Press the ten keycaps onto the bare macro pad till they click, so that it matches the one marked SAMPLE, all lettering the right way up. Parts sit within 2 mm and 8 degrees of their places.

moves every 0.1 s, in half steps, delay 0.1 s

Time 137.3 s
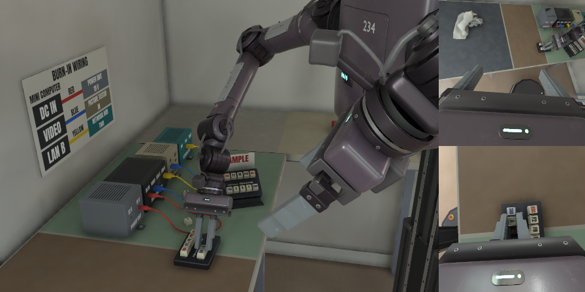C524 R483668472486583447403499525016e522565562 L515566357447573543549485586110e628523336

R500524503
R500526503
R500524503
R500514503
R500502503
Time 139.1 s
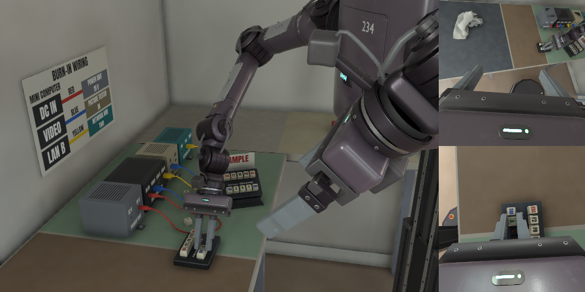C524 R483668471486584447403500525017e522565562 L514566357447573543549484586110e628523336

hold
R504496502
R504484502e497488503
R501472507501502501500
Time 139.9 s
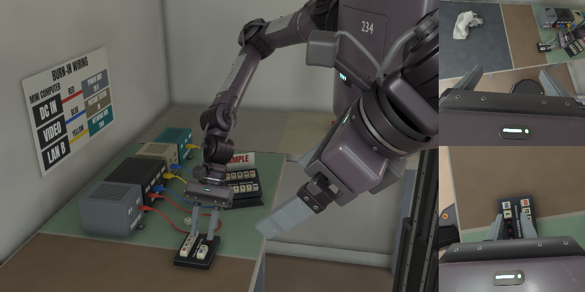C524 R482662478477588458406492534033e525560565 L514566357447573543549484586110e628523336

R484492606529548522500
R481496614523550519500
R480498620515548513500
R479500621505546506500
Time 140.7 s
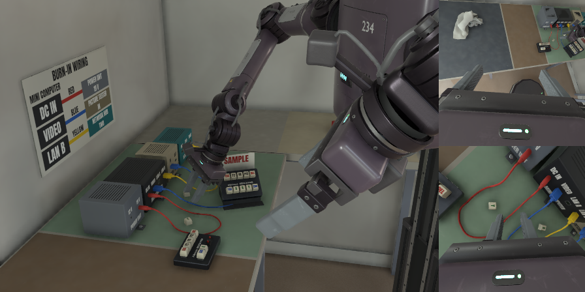C524 R473661523453588504448469579033e538551574 L514566357447573543549484586110e628523336

R486516593477532472500
R487520580478526474500
R490522556484518480500
R496522534491512487500
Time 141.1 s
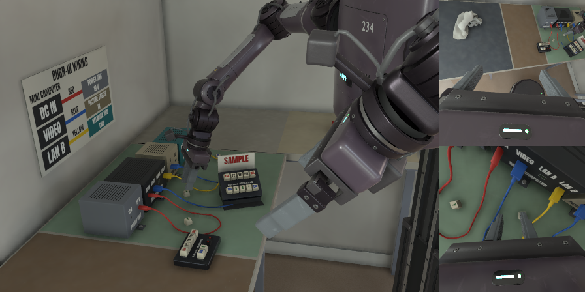C524 R468665546474596497468494594033e538550574 L514566357447573543549484586110e628523336

R500514514497506494500
hold
hold
R501498499500500500500
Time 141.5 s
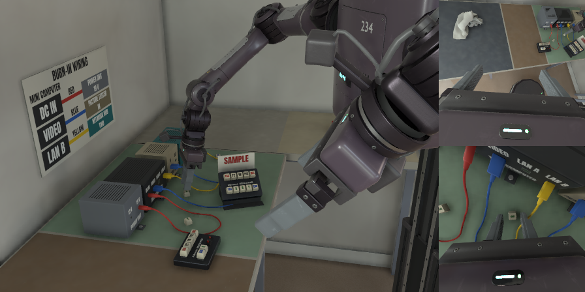C524 R467668551480598494473500596033e536552573 L514566357447573543549485586110e628523336

hold
R500500500
R501510501
R503520503500502500500
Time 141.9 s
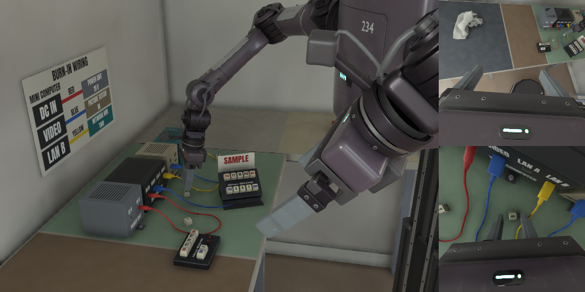C524 R467668551480598494473500596033e536552573 L514566357447573543549485586110e628523336

R503524503e485508492
R503522500
R500514500
R503508500
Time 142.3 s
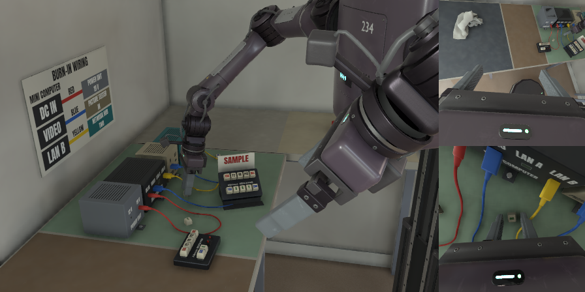C524 R467673552480598494474501597033e534554572 L514566357447573543549485586110e628523336

hold
R503500500
R503500500500500500468
hold
hold
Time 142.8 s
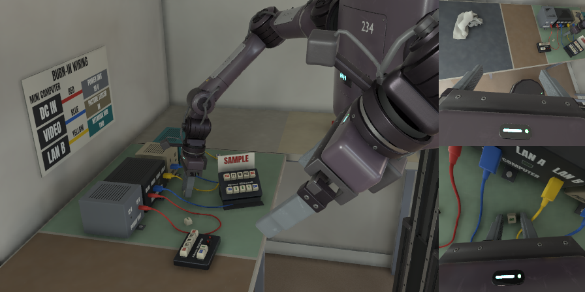C524 R467674552480598494474501597033e533554572 L514566357447573543549485586110e628523336

hold
hold
hold
hold
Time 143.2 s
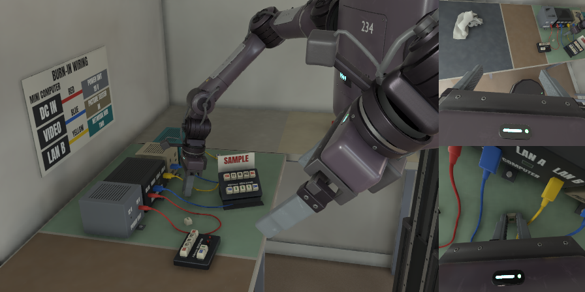C524 R467674551480598494474501597017e533554572 L514566357447573543549485586110e628523336

hold
hold
hold
R501498499
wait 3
R503486500
R503472497501502501500
R505458485504512504500
R510452469507526510500
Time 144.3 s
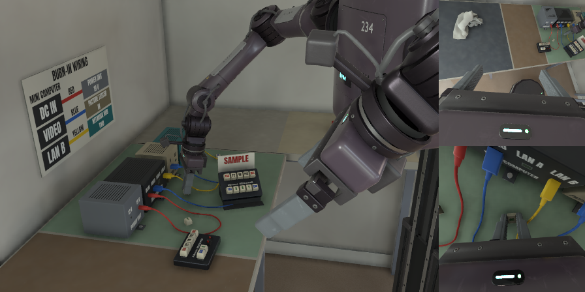C524 R467672551479598495474500597017e534553572 L514566357447573543549484586110e628523336

R513454452507540516500
R516464438504548521500
R518474431499554525500
R518482431492556527500
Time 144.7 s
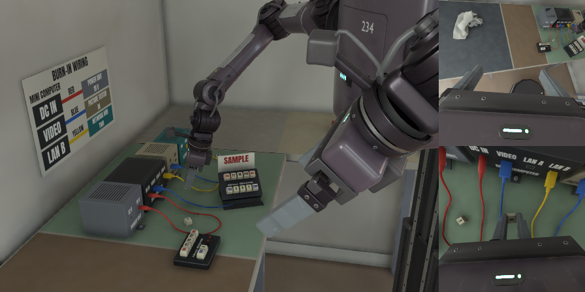C524 R469663543471596504497495600017e538549574 L514566357447573543549485586110e628523336

R517486427481554526500
R520488424474554525500
R520490424467554520500
R518492426464552514500
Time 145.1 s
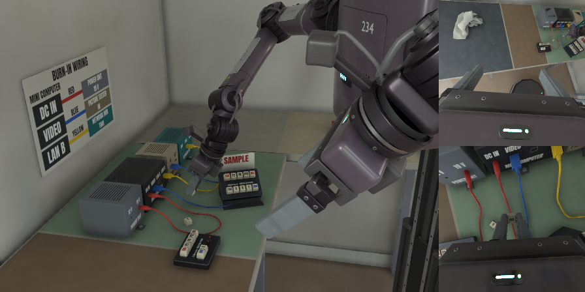C524 R474659525455589510542511590017e538552574 L514566357447573543549484586110e628523336

R518496428463548507500
R516498433465546500500
R516498438466544493500e472522482
R516500441471542489500e465524478
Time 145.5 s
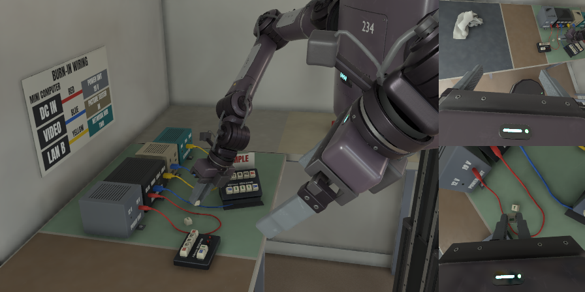C524 R477658510452588504570535562017e535557572 L514566357447573543549484586110e628523336

R513500447478540485500
R513502449482538481500
R513502452487540480500
R513504452492540477500
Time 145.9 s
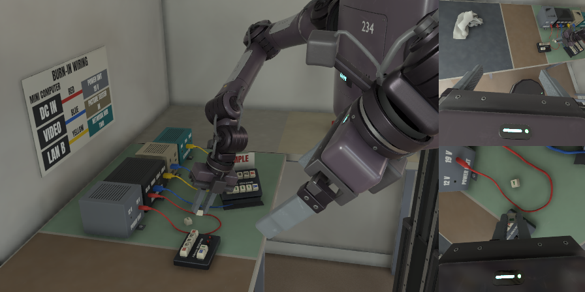C524 R480658499461592501587536534017e527563565 L514566357447573543549484586110e628523336

R511504454498538474500
R513504458502538473500e436530426
R511502468505530479500e441508437
R508502476505522485500e451496447
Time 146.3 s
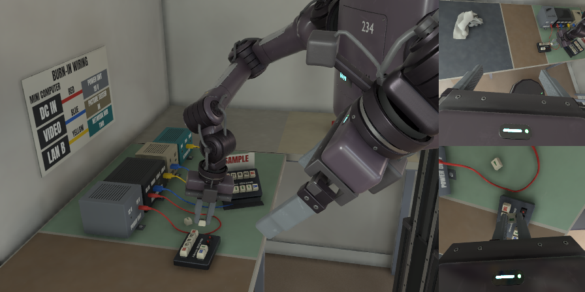C524 R483659487481598506598518502017e515572552 L514566357447573543549484586110e628523336

R509506478508524482500e450496437
R509510472512528478500e440484422
R508512473513524482500e447480423
R505510482510516488500e464484441
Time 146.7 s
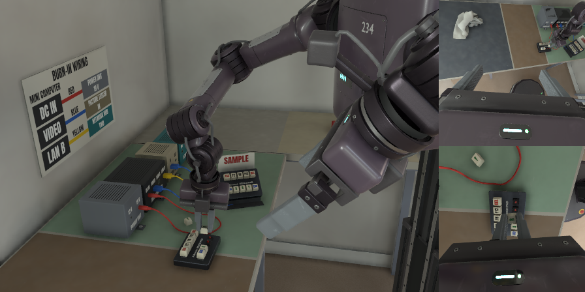C524 R484661481498599515599505484017e503570537 L514566357447573543549485586110e628523336

R504508493506508495500e483492470
Re493496490
hold
R503498503
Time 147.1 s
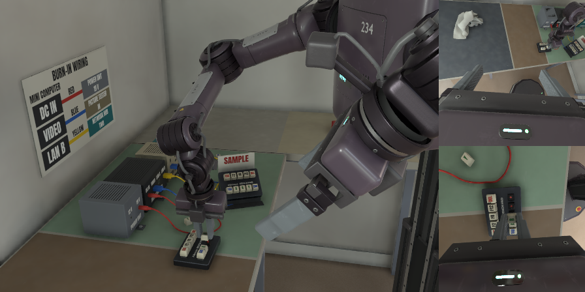C524 R485663478504598521597501476017e498568530 L514566356447573543549484586110e629523336

hold
hold
R501512501e497496494
R501524501499502499500e493492490
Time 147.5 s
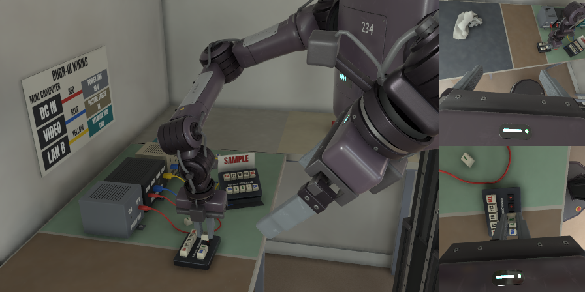C524 R485662478504598520597501477017e498568530 L514566357447573543549484586110e628523336

R501524501e493494490
R500518503e495496491
R500514503e495496491
R501512501e495494491
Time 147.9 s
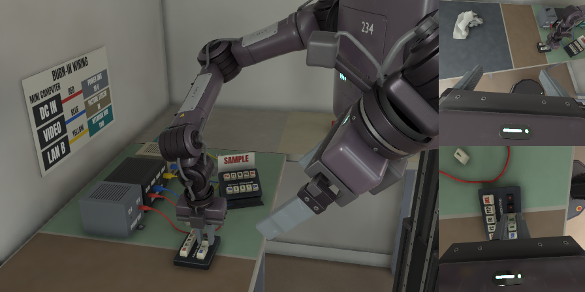C524 R485667478505598520597500476017e497567528 L514566357447573543549484586110e628523336

R503510500e495494489
R501512501e495496489
R501516501e496498490
R501520501e497502491
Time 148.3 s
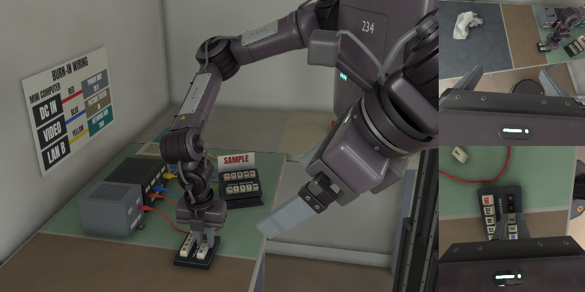C524 R484669478505598520597500476017e496565526 L514566357447573543549484586110e628523336

R501520501e499504493
R501522501
hold
hold
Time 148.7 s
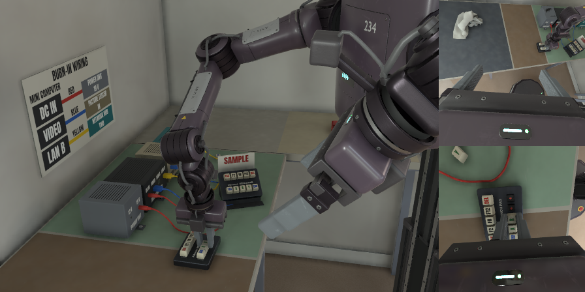C524 R484669478505598520597500476017e495564525 L515566357447573543549484586110e628523336

R503512503
R503502503
R501496501
R503492500e494486497
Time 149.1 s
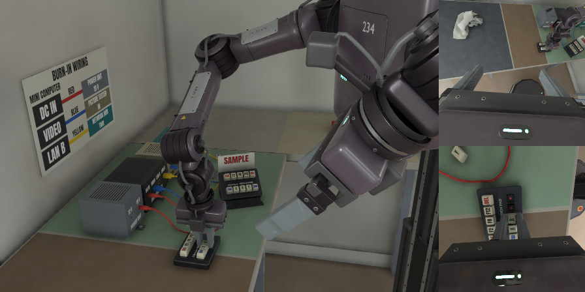C524 R484669478505598520597500476017e495564526 L514566357447573543549484586110e628523336

R503490500
hold
hold
hold
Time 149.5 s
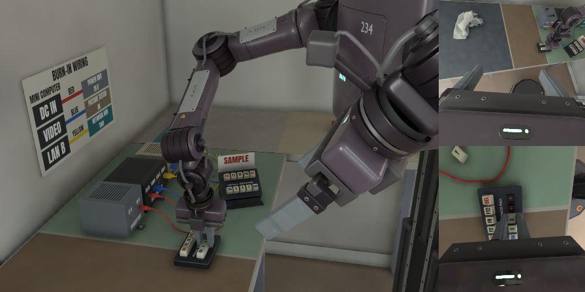C524 R485668478505598520597500476017e495562525 L514566356447573543549484586110e629523336

hold
R500500503
R500504503501500501515
hold
R500502503
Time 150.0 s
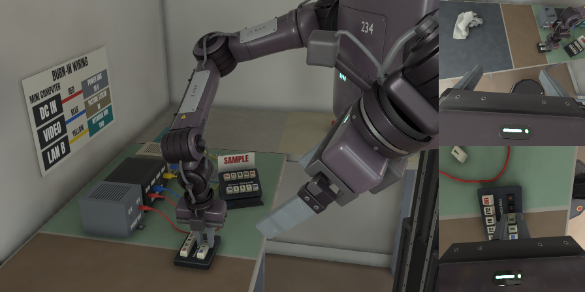C524 R485669478505598520597500476017e495562525 L514566357447573543549484586110e629523336

hold
hold
hold
R504496502
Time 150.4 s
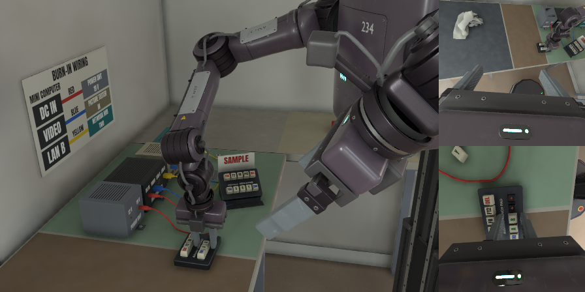C524 R484669478505598520597500476032e495563525 L514566357447573543549484586110e628523336

R504480502e494482500
R501464504499496501500e490462504
R495452513496480501500e495452524
R492450524491460503500
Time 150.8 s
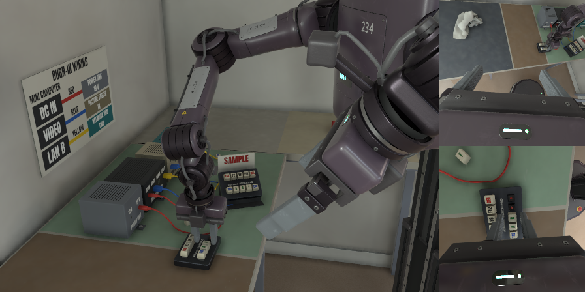C524 R485665478504598520597501477032e494558526 L514566357447573543549484586110e629523336

R490460531487444504500
R489474535489434505500
R487482536491432508500
R486486535493434510500
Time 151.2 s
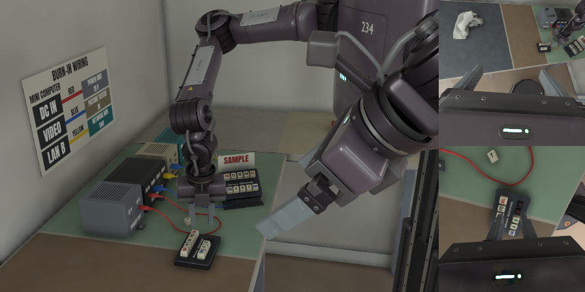C524 R482657484495599512599503516032e497550538 L514566357447573543549484586110e628523336

R488492534494436511500
R488494531495436513500
R489496532497438514500
R489498532500440514500
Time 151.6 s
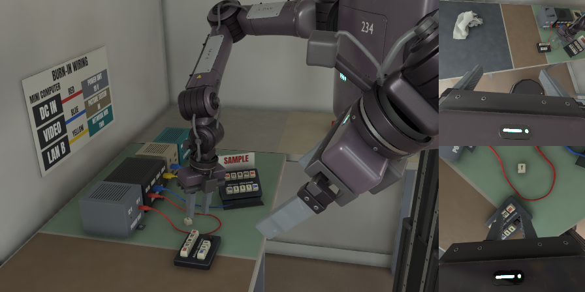C524 R479655490485599503583511555032e505546551 L514566357447573543549484586110e628523336

R489502532501442516500
R489502529502442517500e549502544
R489502529504444519500e557512543
R491506528505446520500e554510540
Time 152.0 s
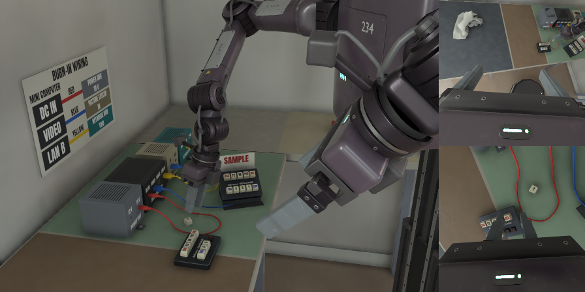C524 R476655497473596493543519588032e515545562 L514566357447573543549484586110e628523336

R491508528508446520500e548510531
R489508529509446522500e547506530
R489512529511446523500e540504523
R491518528512446524500e536508518
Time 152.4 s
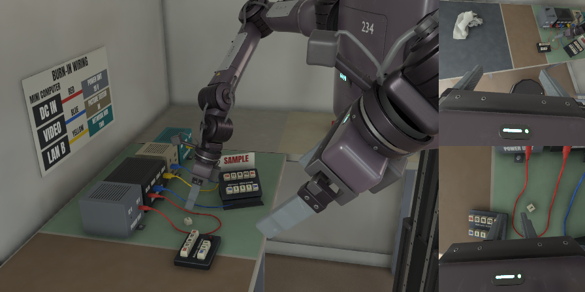C524 R473656504464592485502517598032e526547569 L514566357447573543549484586110e628523336

R491524528512448524500
R491530528512452524500
R492534521509464519500
R497536511507478513500e496520496
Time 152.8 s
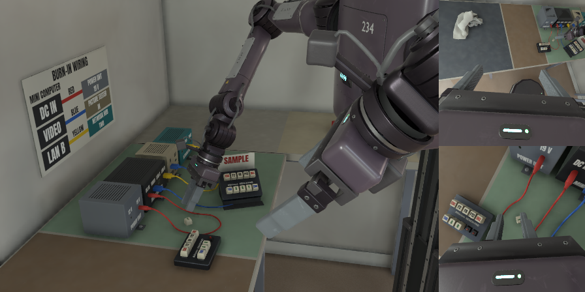C524 R471661509456587478467507594032e532548572 L514566357447573543549484586110e628523336

R500522506504490507500
R501506501500496503500
R501498499
hold
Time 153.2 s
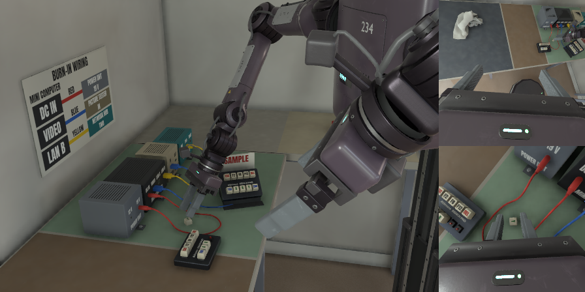C524 R470667511452584474453500588032e531551571 L514566357447573543549484586110e628523336

R503500500
R500510500
R499522501
R500526500
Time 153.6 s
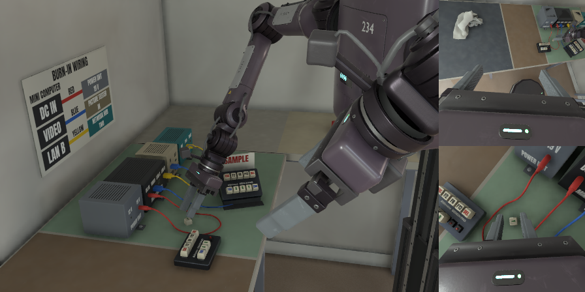C524 R470667511452584474453500588032e531552571 L514566357447573543549484586110e628523336

R501522501
R503516500
R501508501
hold
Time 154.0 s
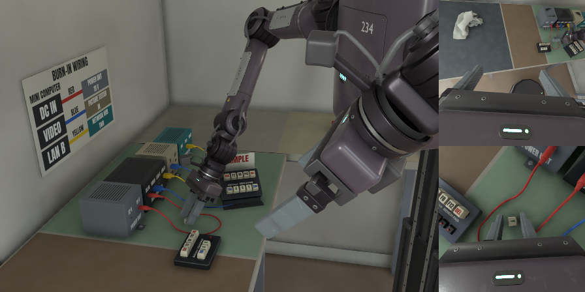C524 R470673511452584474453500588032e528554569 L514566357447573543549484586110e628523336

hold
R503500500500500500468
hold
hold
R501498501
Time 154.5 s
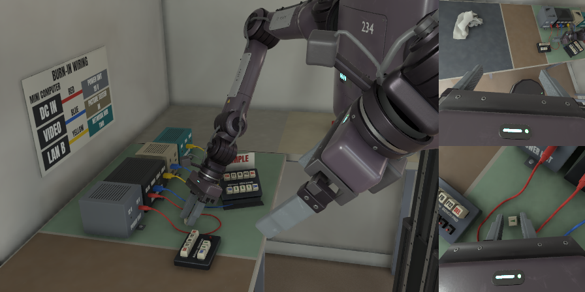C524 R470674511452584474453500588028e528555569 L514566357447573543549484586110e628523336

hold
hold
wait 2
R501488501
R503472497503498500500
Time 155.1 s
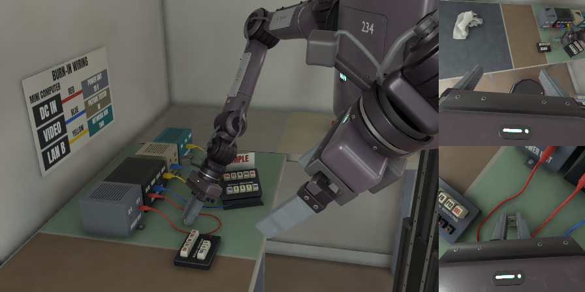C524 R470673512452584474453500588017e528555569 L514566357447573543549484586110e628523336

R508454485507490499500
R515442469510480499500
R526448449516464499500
R536462430520450501500
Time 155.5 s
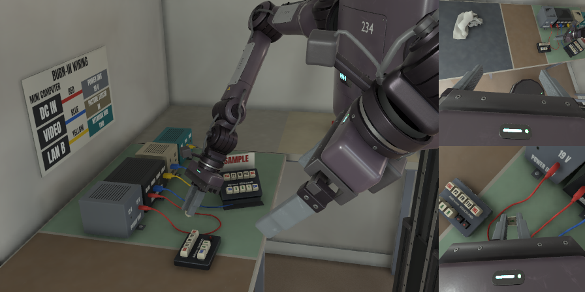C524 R472663507456586474443496582017e532551572 L514566357447573543549484586110e628523336

R541478421513442502500
R539490419501440499500e468500483
R538498426492442494500
R532504437485446490500
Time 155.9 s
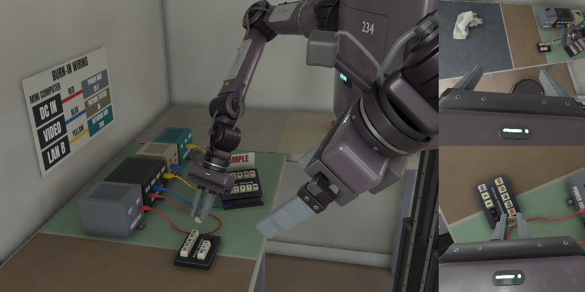C524 R480659490469588463414491550017e527550570 L514566357447573543549484586110e628523336

R524512456483460491500
R515512472486474494500
R510508488492488497500
hold
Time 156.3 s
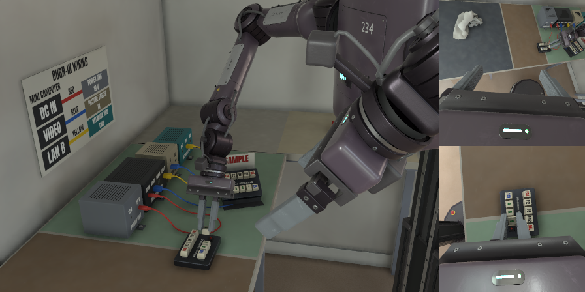C524 R485661481486584448403500525017e522551566 L514566357447573543549484586110e628523336

hold
R503498500500500500500
R503500500
R501512499
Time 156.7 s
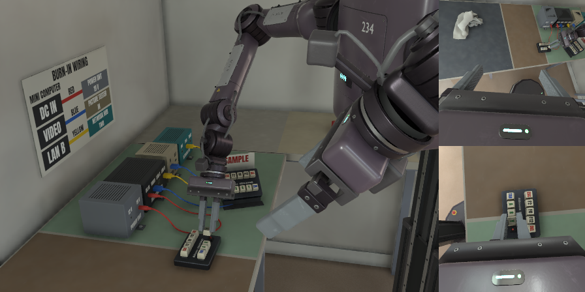C524 R485662481487584447403500525017e522552566 L514566357447573543549484586110e628523336

R504524499
R504524499
R503518500
R501512501
